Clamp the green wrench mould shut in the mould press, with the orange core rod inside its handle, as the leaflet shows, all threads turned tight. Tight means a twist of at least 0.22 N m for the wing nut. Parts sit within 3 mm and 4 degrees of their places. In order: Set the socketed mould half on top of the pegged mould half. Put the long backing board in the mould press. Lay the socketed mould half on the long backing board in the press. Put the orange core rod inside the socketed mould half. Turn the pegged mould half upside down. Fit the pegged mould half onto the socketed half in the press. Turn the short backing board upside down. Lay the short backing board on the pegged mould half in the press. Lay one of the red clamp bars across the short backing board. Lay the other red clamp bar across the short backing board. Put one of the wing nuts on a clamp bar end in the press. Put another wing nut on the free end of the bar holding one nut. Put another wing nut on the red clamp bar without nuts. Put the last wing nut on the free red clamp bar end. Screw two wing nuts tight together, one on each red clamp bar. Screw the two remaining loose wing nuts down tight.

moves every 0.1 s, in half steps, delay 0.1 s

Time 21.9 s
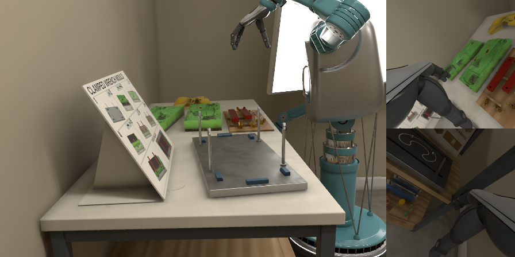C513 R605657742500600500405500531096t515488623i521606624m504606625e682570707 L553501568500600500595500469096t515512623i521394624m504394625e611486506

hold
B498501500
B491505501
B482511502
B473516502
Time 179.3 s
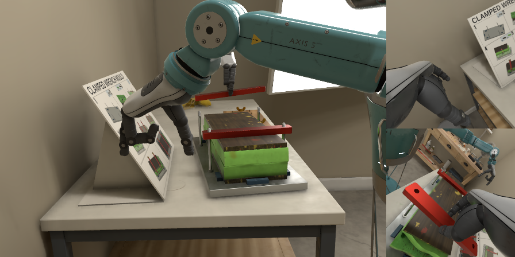C513 R526534517500600500499500400012t517528624i516566625m507545563e586508568 L481537379502594534600501491062t515505624i515401625m506457574e571511338

R492490470499488502500e481488473
Re496490493
hold
hold
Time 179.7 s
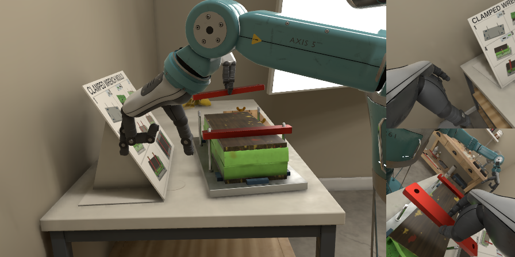C513 R525532512500600500507500400012t517528624i516566625m507545563e581506562 L481537379502594534600502491062t515505624i515401625m506457574e571511338

hold
hold
R502522499500498508500
R504544499498498514500
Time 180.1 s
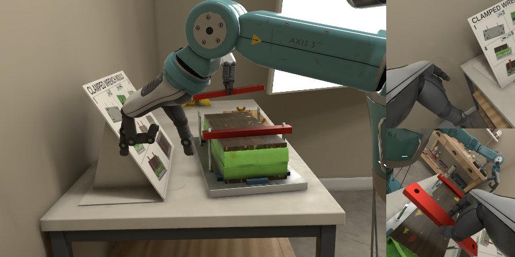C513 R525533512499600500507500400012t517528624i516566625m507545563e581506562 L481537379502594534600501491062t515505624i515401625m506457574e571511338

R504548501498498512500
R504536501498498508500
R502520499499500504500
Rt503533486
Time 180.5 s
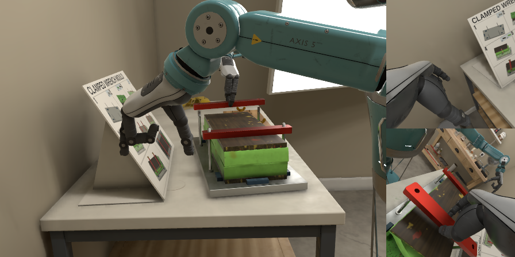C513 R525542512491600498508499400013t517528624i516566625m507545563e584513567 L481537379502594534600501491062t515505624i515401625m506457574e571511338

hold
hold
R500502500500498500500
R502508501
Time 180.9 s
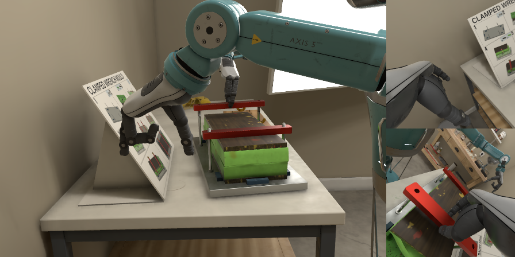C513 R525543512491600499508499400013t517528624i516566625m507545563e585513567 L481537379502594534600501491062t515505624i515401625m506457574e571511338

R502510501
R500508500
R500504500
R500502500
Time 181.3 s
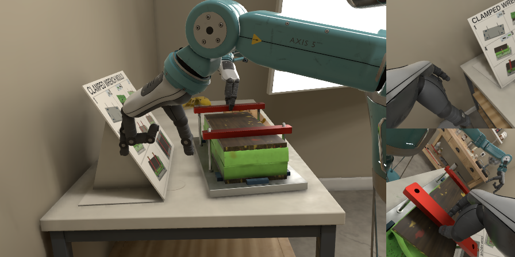C513 R525545512491600499509500400013t517528624i516566625m507545563e585514567 L481537379502594534600501491062t515505624i515401625m506457574e571511338

hold
hold
R500504500t502533486
R500510500
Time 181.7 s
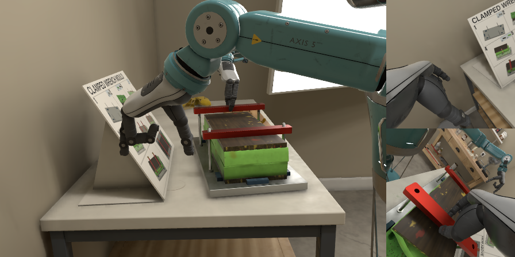C513 R525545512491600499509499400013t517528624i516566625m507545563e585515567 L481537379502594534600501491062t515505624i515401625m506457574e571511338

R500508500
R498504499
hold
R501500498
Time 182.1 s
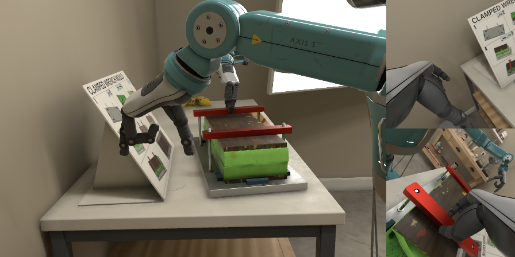C513 R525547512491600499509499400012t517528624i516566625m507545563e585516567 L481537379502594534600501491062t515505624i515401625m506457574e571511338

R502500499
hold
R502500501
R502500501
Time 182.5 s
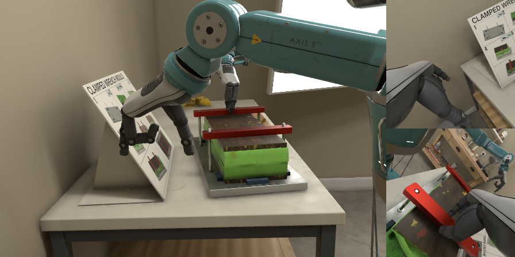C513 R525548512491600499509499400012t517528624i516566625m507545563e585516567 L481537379502594534600501491062t515505624i515401625m506457574e571511338

R501500502
R501500502
R499502502
R498506499
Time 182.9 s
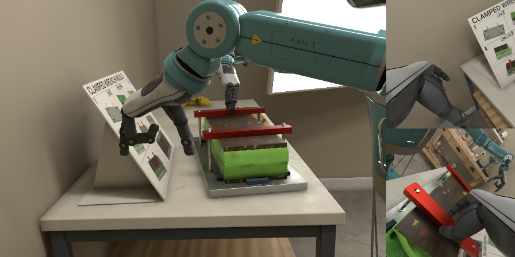C513 R525548512491600499509499400012t517528624i516566625m507545563e585516568 L481537379502594534600501491062t515505624i515401625m506457574e571511338

R498508499
R501508498e501498502
Re503496503
R500500500
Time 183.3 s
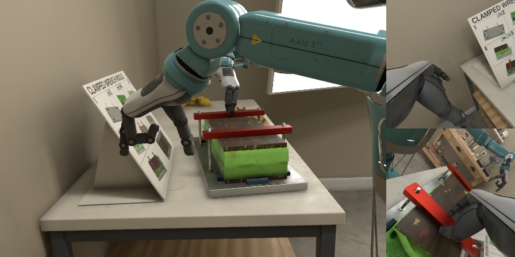C513 R525550512491600499509500400012t517528624i516566625m507545563e585516568 L481537379502594534600501491062t515505624i515401625m506457574e571511338

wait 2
R500502500t501525491i503473490
Rt500509498i501491498
Rt500499500i501500500
Rt501499500i502501500
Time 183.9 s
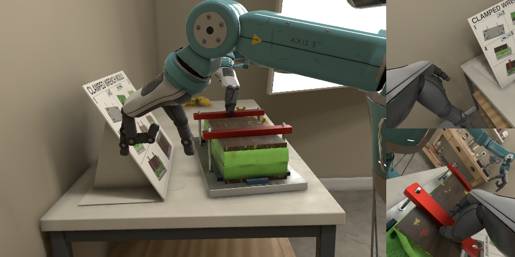C513 R525550512491600499509499400013t516528624i515567625m507545563e585516568 L481537379502594534600502491062t515505624i515401625m506457574e571511338

Rt501499500i501502500
Rt500498500i500502500
Rt500494500i500505500m500500502
Rt499492500i499507500m500499505
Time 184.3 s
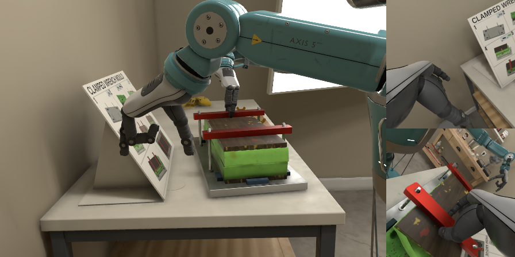C513 R525550512491600499509499400017t516525624i516570626m507545563e585516568 L481537379502594534600501491062t515505624i515401625m506457574e571511338

Rt499494500m500500506
Rt499498500i499503500m500500506
R500496500i499499500m500500506
R500478500i500498500
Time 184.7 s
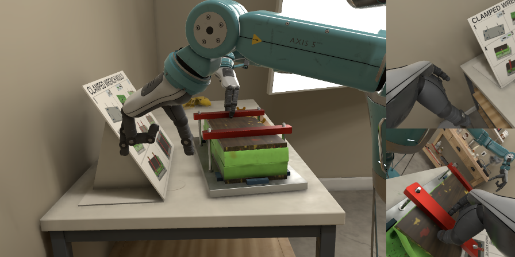C513 R525550512491600499509499400027t516519624i515576626m507544570e585516568 L481537379502594534600501491062t515505624i515401625m506457574e571511338

R501462502t500504500i500497500m500499503
R503458511498508499500t500505500i500494500
R505468525498516499500t500505500i500494500
R508490542498524499500t500504500i500494500
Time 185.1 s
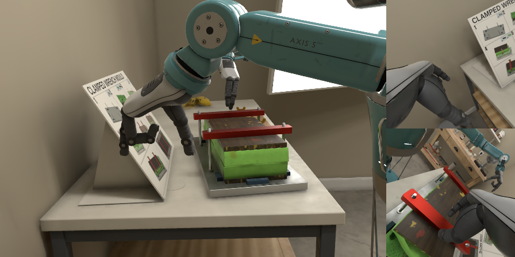C513 R526543513491600498505499400020t516523624i515571626m507543574e585514568 L481537379502594534600502491062t515505624i515401625m506457574e571511338

R511510554499532498500t500504500i500494500
R511520558499536498500t500504500e549504544
R511522558499534498500t499500500
R513522559499534498500t500505499i501493498
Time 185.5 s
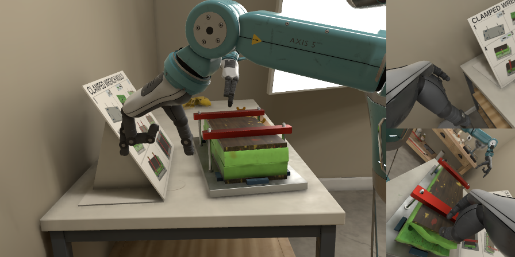C513 R528545525492600499481498402012t516527624i515565626m507543574e594514576 L481537379502594534600502491062t515505624i515401625m506457574e571511338

R511522558499536498500t500502500i500499500
R511522558499536498500t500502500
R513520559499536498500
R513520560499536498500
